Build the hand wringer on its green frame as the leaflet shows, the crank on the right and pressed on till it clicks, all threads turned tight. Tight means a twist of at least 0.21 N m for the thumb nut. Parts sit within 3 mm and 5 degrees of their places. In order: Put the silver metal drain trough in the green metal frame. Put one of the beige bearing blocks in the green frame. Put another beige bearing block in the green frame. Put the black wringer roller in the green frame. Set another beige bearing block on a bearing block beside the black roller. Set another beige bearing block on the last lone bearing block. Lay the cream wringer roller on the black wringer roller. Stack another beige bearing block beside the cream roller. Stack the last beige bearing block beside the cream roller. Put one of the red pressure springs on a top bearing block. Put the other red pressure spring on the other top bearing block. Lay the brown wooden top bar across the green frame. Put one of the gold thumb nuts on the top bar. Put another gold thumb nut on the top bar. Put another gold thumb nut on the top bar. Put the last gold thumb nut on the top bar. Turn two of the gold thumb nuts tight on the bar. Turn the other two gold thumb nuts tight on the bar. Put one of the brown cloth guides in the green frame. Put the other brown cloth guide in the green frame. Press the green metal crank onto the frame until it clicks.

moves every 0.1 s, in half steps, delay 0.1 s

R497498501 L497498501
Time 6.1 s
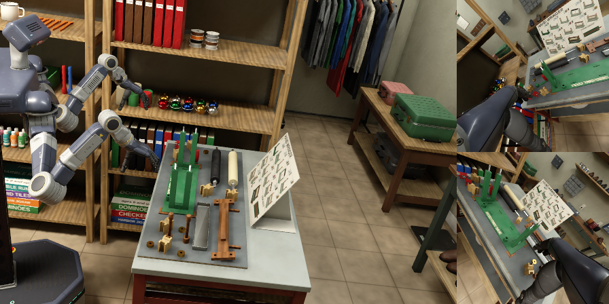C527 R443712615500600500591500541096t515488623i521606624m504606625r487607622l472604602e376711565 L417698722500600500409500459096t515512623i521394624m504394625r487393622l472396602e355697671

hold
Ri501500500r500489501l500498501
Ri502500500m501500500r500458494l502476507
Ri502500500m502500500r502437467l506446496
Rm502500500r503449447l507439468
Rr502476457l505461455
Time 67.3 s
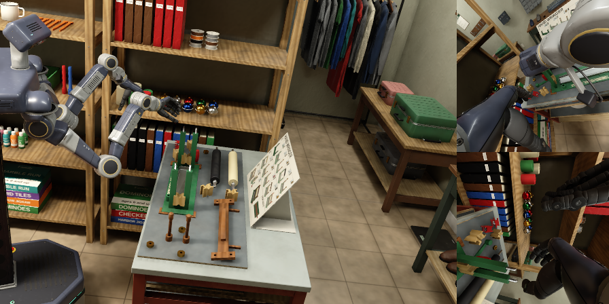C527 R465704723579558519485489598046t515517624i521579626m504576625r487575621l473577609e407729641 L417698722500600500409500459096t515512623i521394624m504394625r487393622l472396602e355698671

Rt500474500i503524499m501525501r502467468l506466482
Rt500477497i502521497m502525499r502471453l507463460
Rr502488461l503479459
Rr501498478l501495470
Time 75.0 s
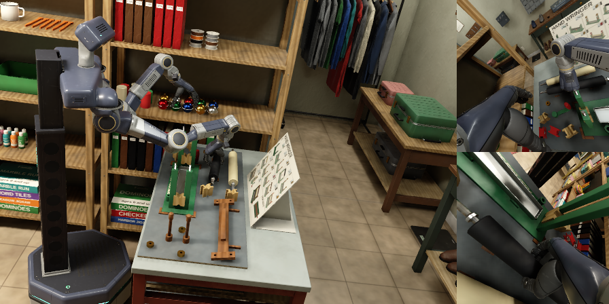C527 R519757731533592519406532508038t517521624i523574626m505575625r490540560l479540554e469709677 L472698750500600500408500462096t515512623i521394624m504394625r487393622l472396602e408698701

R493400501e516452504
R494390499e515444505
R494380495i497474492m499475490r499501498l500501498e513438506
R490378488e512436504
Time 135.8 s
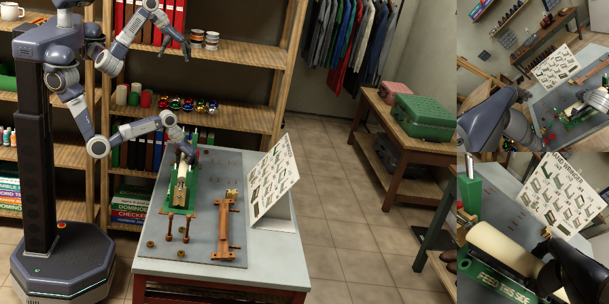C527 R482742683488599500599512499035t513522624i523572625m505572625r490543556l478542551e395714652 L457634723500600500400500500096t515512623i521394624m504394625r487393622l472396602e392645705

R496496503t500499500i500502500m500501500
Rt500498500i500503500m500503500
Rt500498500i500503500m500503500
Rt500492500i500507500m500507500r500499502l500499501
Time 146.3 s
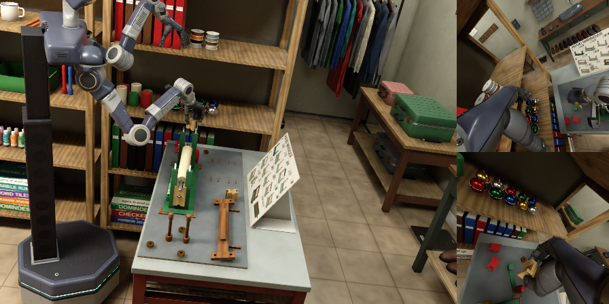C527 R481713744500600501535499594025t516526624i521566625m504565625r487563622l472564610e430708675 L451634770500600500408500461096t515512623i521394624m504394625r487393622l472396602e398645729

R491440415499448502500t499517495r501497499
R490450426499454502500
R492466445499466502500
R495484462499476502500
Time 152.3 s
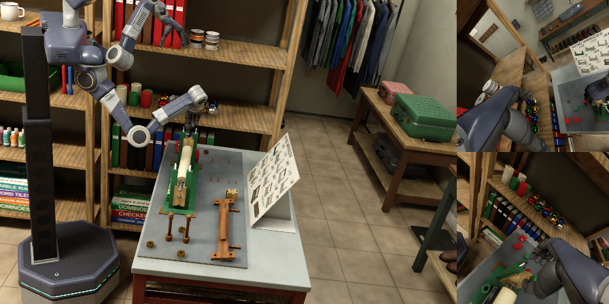C527 R480712727498600500490500600043t515518624i521575625m503576625r488576622l473578609e435702668 L451634770500600500408500461096t515512623i521394624m504394625r487393622l472396602e398645729

R497456501
R498476499
R497492501
hold
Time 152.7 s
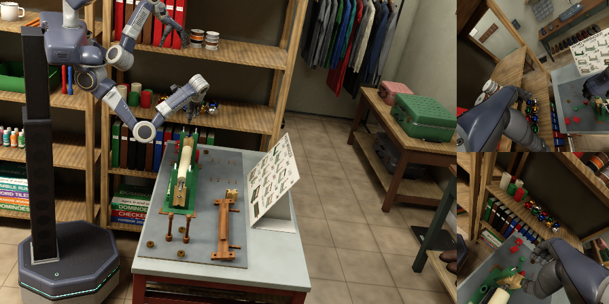C527 R480704727498600500490500600043t515518624i521575625m503576625r488576622l473578609e438699667 L451634770500600500408500461096t515512623i521394624m504394625r487393622l472396602e398645729

hold
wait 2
B501498494
B503495484
B505492473
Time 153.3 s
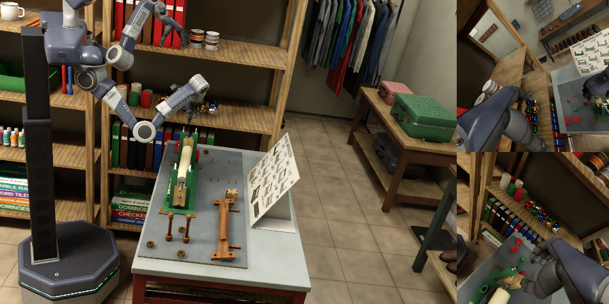C527 R480704725498600499491500600043t515518624i521575625m503576625r488576622l473578609e437699664 L452634769500600500407500462096t515512623i521394624m504394625r487393622l472396602e399645727

B506488463
B507485453
B509482445
B510480438
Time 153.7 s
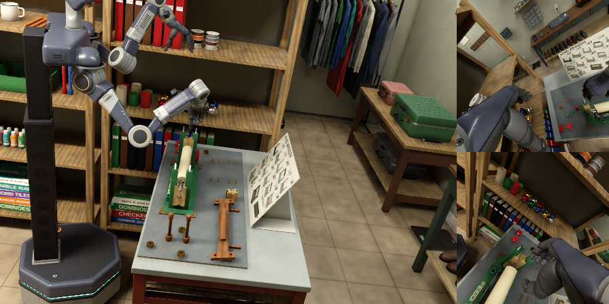C527 R486704699498600500506500600043t515518624i521575625m503576625r488576622l473578609e434699646 L464634746500600500403500476096t515512623i521394624m504394625r487393622l472396602e405645714

B511478432
B511477427
B512476425
B512475424
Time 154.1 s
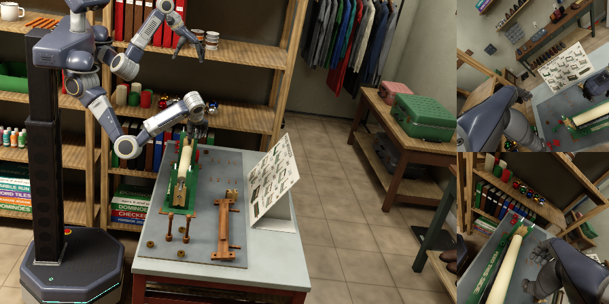C527 R486704660498600500528500596043t515518624i521575625m503576625r488576622l473578609e424699620 L475634710500600500400500499096t515512623i521394624m504394625r487393622l472396602e411645692

B512475424
B511477426
B511478431
B510479436
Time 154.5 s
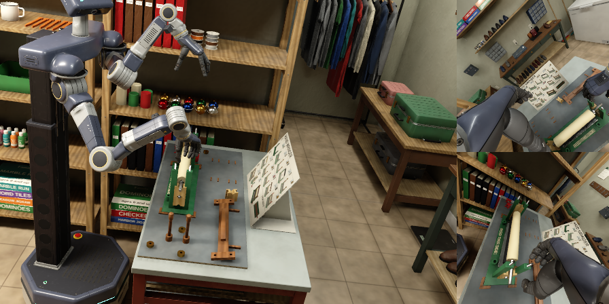C527 R479704624498600501547500588043t515518624i521575625m503576625r488576622l473578609e408699596 L478634676500600501402500519096t515512623i521394624m504394625r487393622l472396602e411645669

B509482443
B508485451
B506488461
B505491471
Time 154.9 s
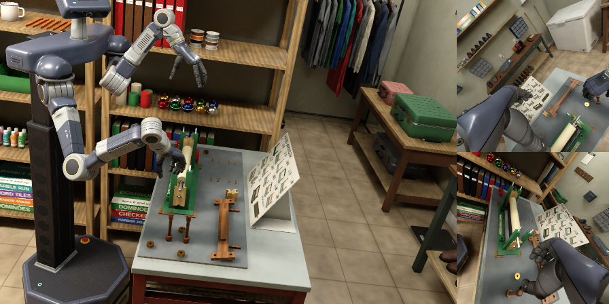C527 R467704597498600501561500579043t515518624i521575625m503576625r488576622l473578609e394699582 L475634648500600501406500535096t515512623i521394624m504394625r487393622l472396602e408645653

B503494481
B501497492
hold
hold
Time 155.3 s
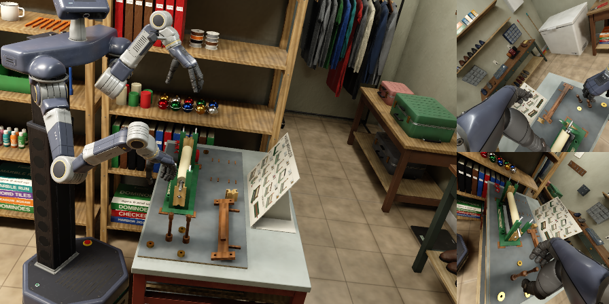C527 R463704590498600501565500576043t515518624i521575625m503576625r488576622l473578609e390699579 L474634640500600501408500540096t515512623i521394624m504394625r487393622l472396602e407645650

hold
hold
hold
hold
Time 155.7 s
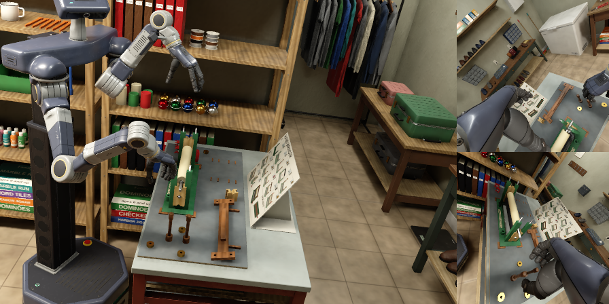C527 R463704590498600501565500576043t515518624i521575625m503576625r488576622l473578609e390699579 L474634640500600500408500539096t515512623i521394624m504394625r487393622l472396602e407645650

hold
hold
hold
R499506502e502506501 L498508504e502508501
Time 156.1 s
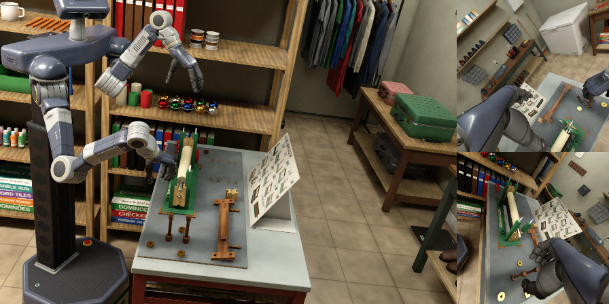C527 R463704590498600501565500576043t515518624i521575625m503576625r488576622l473578609e390699579 L474634640500600500408500539096t515512623i521394624m504394625r487393622l472396602e407645650

R499522502e500522500 L499522502e502524501
R498538504e500536500 L499536502e502538501
R499548502e499544502 L498548504e500546500
R499546502e499544502 L498548504e500548500
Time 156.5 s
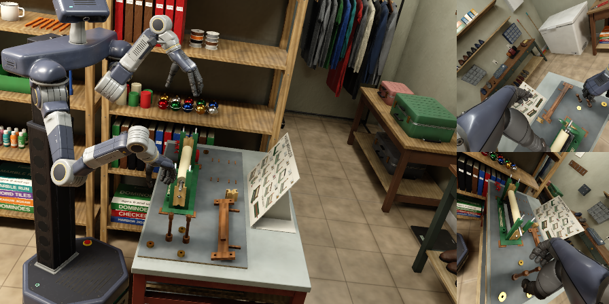C527 R463711590498600501565500576043t515518624i521575625m503576625r488576622l473578609e390706579 L474640640500600500408500539096t515512623i521394624m504394625r487393622l472396602e407652650

R498542504e500542500 L498544504e503544499
R498538504e500540500 L498540504e503542499
R498536504e503538499 L498536504e503538499
R499530502e504534496 L498528504e504532502
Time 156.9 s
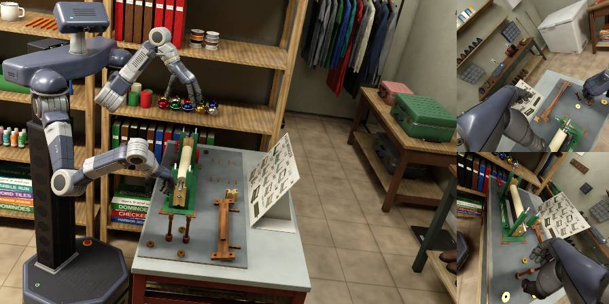C527 R463721590498600501565500576043t515518624i521575625m503576625r488576622l473578609e390716579 L474651640500600500408500539096t515512623i521394624m504394625r487393622l472396602e407662650

R499516502e506522496 L498516504e505518503
hold
hold
hold
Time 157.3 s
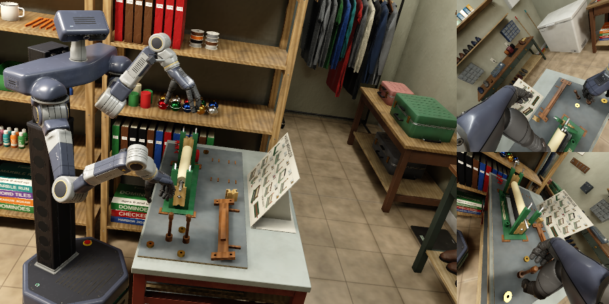C527 R463724590498600501565500576043t515518624i521575625m503576625r488576622l473578609e390718579 L474654640500600500408500539096t515512623i521394624m504394625r487393622l472396602e407664650

hold
L502502505t500499500i500501500m500501500r500501500
L511516510498506499500t500491501i500509501m500509500r500509500l500507504e494502499
L524530514499512497500t500489501i500513501m500512500r500512500l500509505e489500499
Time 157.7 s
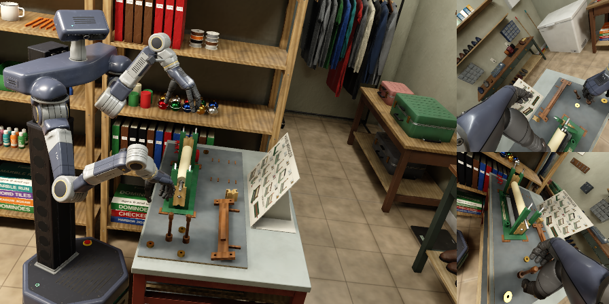C527 R463724590498600501565500576043t515518624i521575625m503576625r488576622l473578609e390718579 L475655641500600500409500541096t515509624i521398625m504396625r488396622l472397603e407664650

L538548522499518497500t500485501i500514501m500512500r500512500l501509504e489502499
L550562530497522496500t500487500i500512500m500512500r500512500l501510504e504506500
L559576534497526496500t500487500i500511500m500512500r500512500l500508503e522520500
L567584536498528495500t500487500i500511500m500512500r500512500l500513502
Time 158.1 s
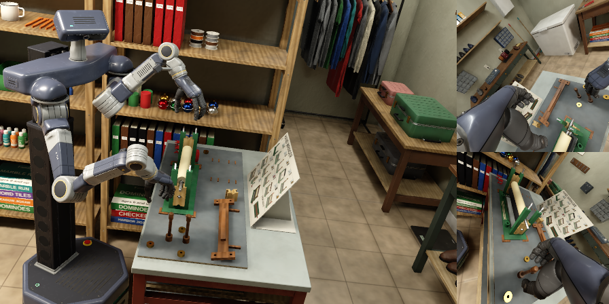C527 R463724590498600501565500576043t515518624i521575625m503576625r488576622l473578609e390718579 L484666645502600499416502554067t515494624i521413626m504411625r488410622l473408608e408666650

L571586538496530494500t500494500i500510500m500512500r500511500l500512500
L569586537496532496500t500489499i500505499m500502499r500506500l500506499
R498498504e502500501 L568586539496532496500t500499500i500503500m500502500l500499499e568524516
Re501498498 L568586539496530496500i500501500r500502500l500501500e572522523
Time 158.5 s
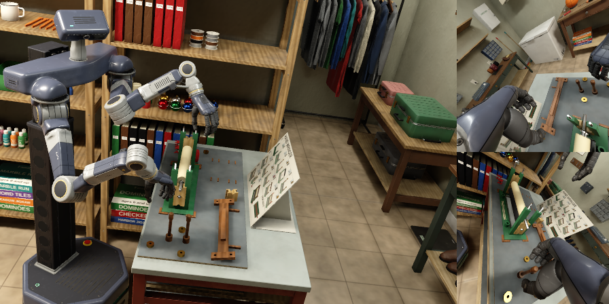C527 R463724590498600501565500576043t515518624i521575625m503576625r488576622l473578609e390719579 L502689654504600495433506574044t515481624i521424625m504421625r488422622l472420609e422672652

L568586539496530496500t501486498i500510499m500507500e577528530
L569588537496530496500t500499500i500501500m500503500e583530540
L571588538495530497500t500490498i500504499m500503499e584528547
L569588537495532497500t499507501i500495501m500499500e584530556
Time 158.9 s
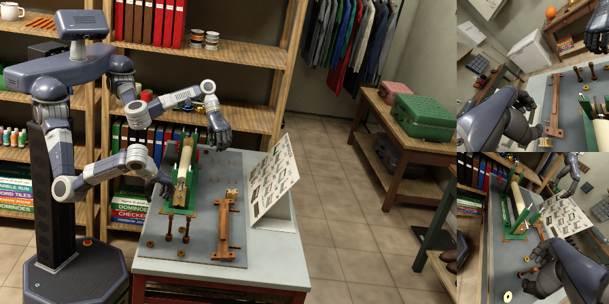C527 R463724590498600501565500576043t515518624i521575625m503576625r488576622l473578609e390718579 L516706660505600491450510586034t516476624i521428625m504425625r488424622l473422609e439678661

L567588536496530496500e580532563
L562590533495528497500e572536570
L551596528495524497500e561542571
L538600522496518498500
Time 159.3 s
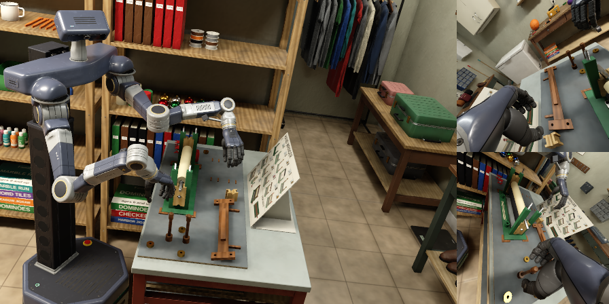C527 R463724590498600501565500576043t515518624i521575625m503576625r488576622l473578609e390719579 L532729668504599486473514595042t515482624i521425626m504425625r488424622l473422609e455686676

L524592514498510499500
L512580508499506497500
L503558504
L499538502
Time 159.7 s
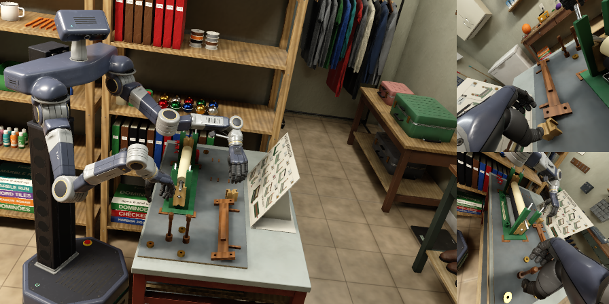C527 R463724590498600501565500576043t515518624i521575625m503576625r488576622l473578609e390719579 L536746670503599485478516596042t515482624i521425626m504425625r488424622l473422609e459694684

L497518501
L497504501500500500500
hold
hold
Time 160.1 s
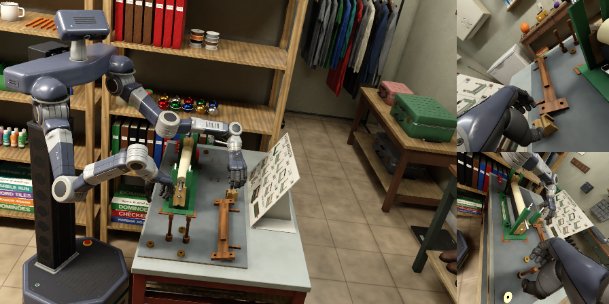C527 R463724590498600501565500576043t515518624i521575625m503576625r488576622l473578609e390718579 L536750670504599485478516596042t515482624i521425626m504425625r488424622l473422609e459695685

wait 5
L496498498
hold
hold
hold
